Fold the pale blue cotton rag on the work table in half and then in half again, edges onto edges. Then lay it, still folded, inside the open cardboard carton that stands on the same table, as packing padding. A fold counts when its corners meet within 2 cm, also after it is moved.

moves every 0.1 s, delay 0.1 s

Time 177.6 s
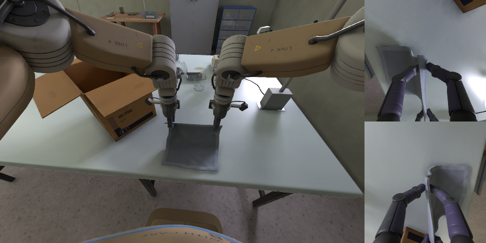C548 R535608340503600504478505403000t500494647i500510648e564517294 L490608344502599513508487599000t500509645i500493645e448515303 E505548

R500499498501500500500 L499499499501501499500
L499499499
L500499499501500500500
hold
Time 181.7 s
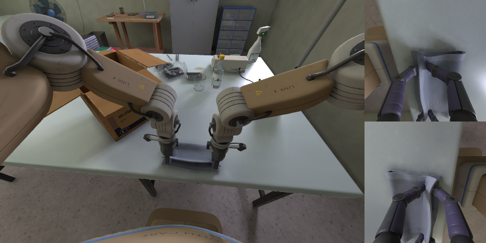C548 R533630310504600500487500401000t500494647i500510648e572527298 L488630314500600500512500599000t500509645i500493645e446525307 E505548

R500499498t500511494i500482492 L500499498t500493497i500511495
R500499497t500502497i500493496 L500499497t500501499i500500499
R500499496t500492499i500504499 L500499496t500506501i500493501
R500499495t500495499i500502499 L499499495t500508501i500490502
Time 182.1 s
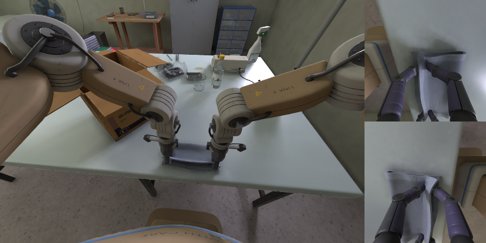C548 R533630309504600500487500401001t500492647i500509647e572527298 L488630314500600500512500599002t500510645i500492645e446525307 E505548

R499499495t500488500i500510500 L499499495t500510501i500488502
R499499495t500491500i500506500 L499499496t500510501i500492501
R500499496t500487499i500509500 L500499496t500510500i500494500
R500499496t500490499 L500499495t500510500i500495500
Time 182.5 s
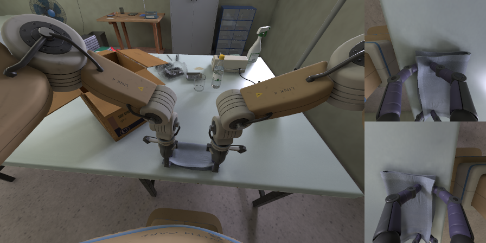C548 R533630308504600500487500401019t500481646i500517647e572527298 L487630313500600500512500599024t500521646i500481647e445525307 E505548

R500499495t500489499i500507500 L499499495t500508500i500496500
R499498495t500493500i500507500 L499498496t500508500i500494500
R499498496t500499501 L499498496
R499499496t500502501 L500499496
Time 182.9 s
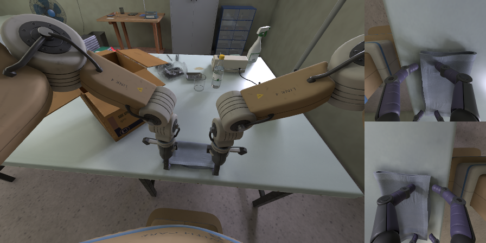C548 R533630306504600500487500401038t500469645i500524647e572526298 L487630311500600500512500599039t500531646i500475647e445525307 E505548

R500499497t500503501 L500499497t500498500
Lt500495500
Rt500502500 Lt500494500
Lt500495500
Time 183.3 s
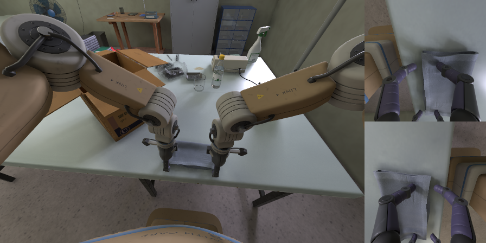C548 R533630306504600500487500401038t500472646i500527647e572527298 L487630310500600500512500599040t500530646i500473647e445525307 E505548

hold
Lt500498500
hold
R500500499e498500500 L500501499
R500501499e498499500 L500502499
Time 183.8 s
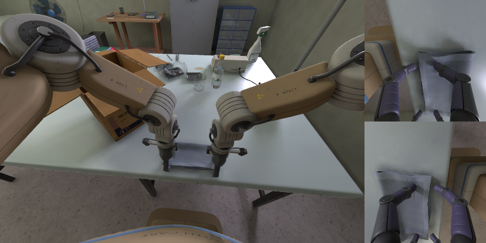C548 R533630306504600500487500401037t500473646i500527647e572526298 L487630310500600500512500599036t500526646i500473647e445525307 E505548

Lt500501500
R501500499 L501500499500500499500
R507499498 L506500499499500497500
R515499498 L513500498499500495500
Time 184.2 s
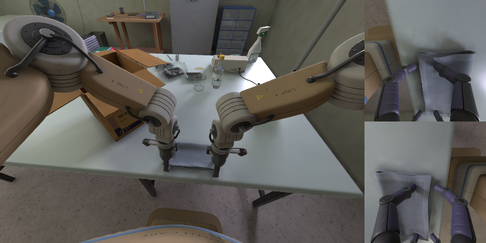C548 R533630306504600500487500401037t500473646i500527647e572526298 L488631311501600500512499599036t500526646i500473647e445526308 E505548

R522499499t500499500 L520499498499500493500t500502501
R527499499 L525499498499500491500
R529499498 L527500498499500490500t500502501
R529499498t500499501 L527500499499500489500
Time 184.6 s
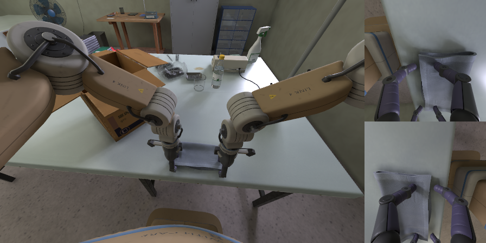C548 R542630305503600500487500401037t500473646i500527647e582525296 L497631310511599499512500599037t500527646i500473647e445528308 E505548

R528499498 L526500499498500489500
R528499499 L526500499498500490500
R529500499 L527500498498500490500e501510502
R528500499e527505492 L526500498499500489500t500502500e501510501
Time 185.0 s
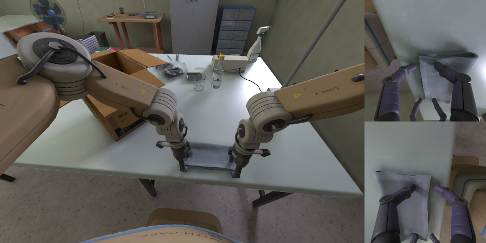C548 R554630305504600500487501401038t500472647i500527647e593525294 L508631310525597497512500599037t500527646i500473647e445532309 E505548

R524499498e525505492 L522500498499500491500
R519498498 L517499499499500493500
R511494499 L510494499499500495500
R503488499500499500500 L501488499
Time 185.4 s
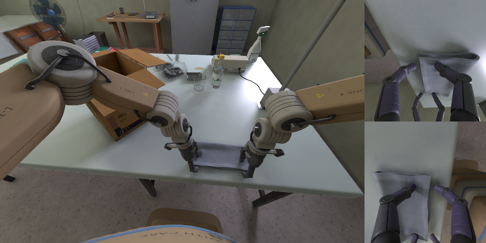C548 R563630305503600500487500401038t500472647i500527647e600525291 L517630310536593496512500599039t500528646i500473647e444534309 E505548

R496483500500496500500t500500499 L493483499501500500500t500500501
R493482501500493500500 L487480500t500505500i500494500
R489484503500489500500 L481480500502500502500t500517500i500482500
R486488503499485500500 L476483501503500503500t500528499i500471500
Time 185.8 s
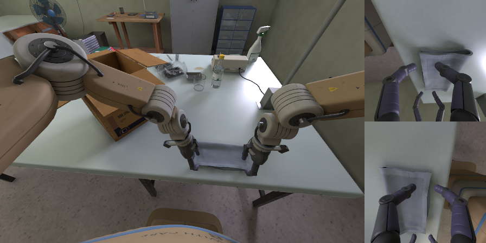C548 R562624306503600500494501400038t500472646i500527647e600520290 L514623310537593497512499599044t500531647i500471647e439529309 E505548

R484490504500483501500 L475486502503500504500t500528500i500470500
R484492504500483501500 L475488502503500504500
R485493504500483501500 L475488501504500504500t500509500i500490499
R485493504500484501500 L475488501504500504500
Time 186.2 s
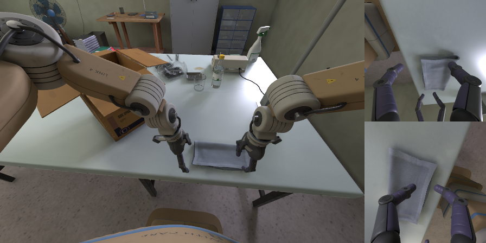C548 R556620308502600500518500402038t500472646i500527647e595518291 L503618311532595502512494599105t500561647i500440647e433522308 E505548

R485493504500484501500 L476488501503499504500e488484496
R485493504500483501500 L475489501503499504500
R485493504500483501500 L475489501503500504500t500500499
R485494504500484500500 L476489501503500503500
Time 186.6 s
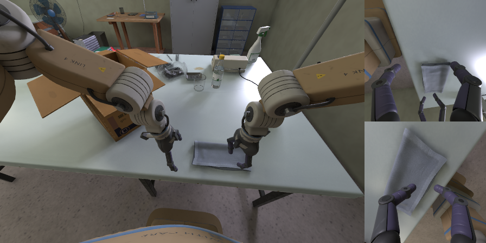C548 R550618310501600500541500409038t500472646i500527647e590517292 L493614312526596507511490599109t500563647i500438647e427516306 E505548

R487494503500485500500 L479490501503500503500
R490495503500488501500 L483492500503499503500
R494497501500493501500 L490494500
hold
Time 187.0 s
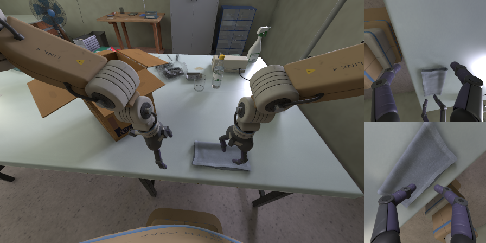C548 R545617311500600500558500418038t500472646i500527647e587516293 L485611313523597511511486598108t500563646i500438647e423513304 E505548

R500499499 L500499499
hold
hold
hold
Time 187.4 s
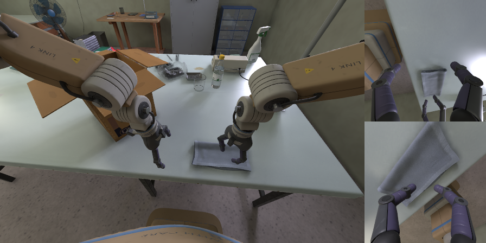C548 R545617311500600500558500419038t500472646i500527647e587516293 L485610313522597511511486598108t500563646i500438647e423513304 E505548

R500496499 L500496499
R500490499e503500501 L500490499e494506504
R500482499e506498502 L500482499e490507506
R500475499e507495502 L500475499e491503506
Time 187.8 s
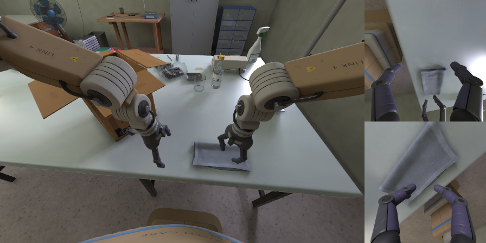C548 R545616312500600500558500419038t500472646i500527647e588518293 L485609313523597511511486598108t500563646i500438647e421517306 E505548

R500472499e506492501 L500472499e493498504
R500474499e504491501 L500475499e496496503
R500477499e502491501 L500477499e497495502
R500481499e501492502 L500480498e498495502
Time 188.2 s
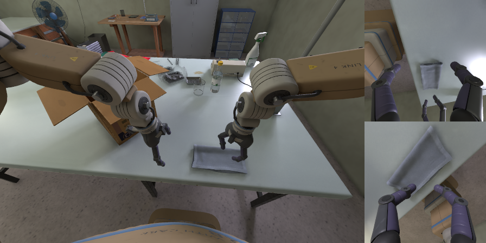C548 R545614313500600500558500419038t500472646i500527647e591523294 L485608314523597511511486598108t500563646i500438647e419524308 E505548

R500481498e501493502 L500481498e499497502
R500483499e501495502 L500484499e499500503
R500491498e501503502 L500491499e500506502
R500497499e500506502 L500497499e501508500
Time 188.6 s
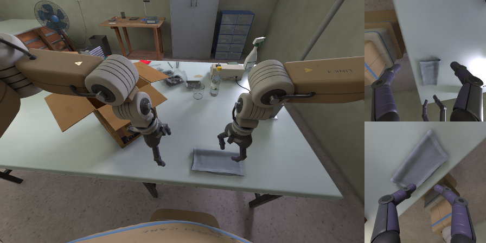C548 R545617313500600500558500419038t500472646i500527647e592529296 L485611315523597511511486598109t500563646i500438647e418532309 E505548

Le499507501
hold
hold
R495503500500495500500t500501500i500499500e492499502 L496503496502501498500e492499498
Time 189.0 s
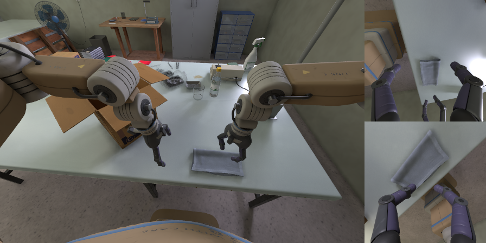C548 R545617313500600500558500419038t500472646i500527647e592530296 L485611315523597511511486598109t500563646i500438647e418534309 E505548

R490507502500490500500t500503500i500495499e485496503 L492509494505501497500e486499498
R486511503500486499500t500499500i500499500e480495504 L488514492507501495500e481507497
R484512504501483499500t500504499i500493498 L487517491507501494500
R483514504501482500500t500500501i500502500 L486519490507501493500
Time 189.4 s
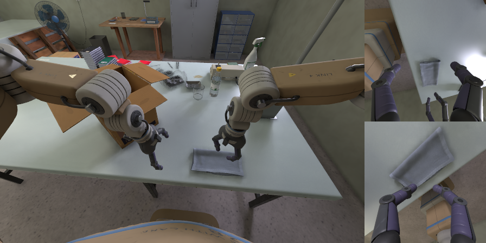C548 R540621315501600500572499431034t500473646i500524646e585528297 L481616313529594519511477597109t500563646i500438647e411535308 E505548

R483514504501482500500 L486519490508501493500e470532490
R483515504501482500500t500499501i500504501 L486518490509501493500
R483515505501482500500 L486518490509501493500
R483515504501481500500 L487519490508502493500
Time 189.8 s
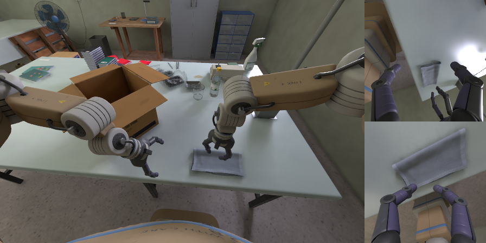C548 R533628317501600501588499452035t500474646i500526646e576532299 L476624309538588529510465593109t500563646i500438647e399549302 E505548

R483514504501482500500 L487519490508502494500
R483514504501482500500 L487519490508502494500
R484514504502483500500 L487518490508502494500
R486512504502484500500 L488516492508502494500
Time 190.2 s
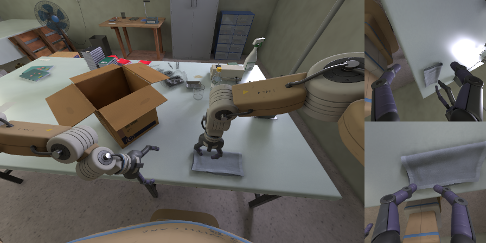C548 R526635319501600502597499476035t500474646i500526646e568536299 L470633305546581537509455589109t500563646i500438647e383563287 E505548

R489510503501487500500 L490512495507502495500
R495505501500493501500 L495505498505501497500
hold
hold
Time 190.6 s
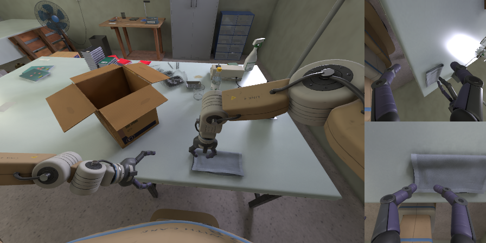C548 R523638321500600503599500488035t500474646i500526646e564538299 L468636305549577541509449585109t500563646i500438647e376568276 E505548

R501498499501500500500
hold
hold
L501499499
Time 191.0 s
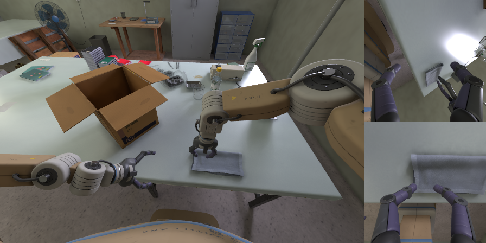C548 R523637321501600503599500488035t500474646i500526646e564538299 L468636305550576541508448585109t500563646i500438647e376568275 E505548

hold
R502499499
hold
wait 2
R501505499
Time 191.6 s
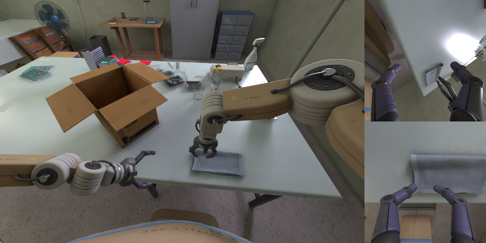C548 R523638321501600503599500488035t500474646i500526646e564538299 L468636305550576541508448585109t500563646i500438647e376568275 E505548

R501512499
R501518498
R500520499
R500520499
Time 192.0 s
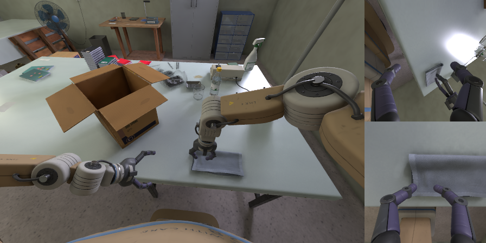C548 R523645320501600503599500488035t500474646i500526646e563543299 L468636305550576541508448585109t500563646i500438647e376568275 E505548

R501517500
R501512499
R501509498
hold
